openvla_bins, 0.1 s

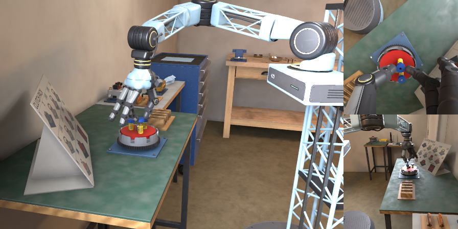R -114 2 1201, -5 95 30, -75 16 -64, 21, tips 0 -24 176, 30 100 174, 0 21 177, -30 106 171. Base. Camera 1353, 3 -95 -30

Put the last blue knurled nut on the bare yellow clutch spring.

128 128 129 128 128 128 11 128 128 128 128 128 128 128 128 128 128 128 128 128 128 128
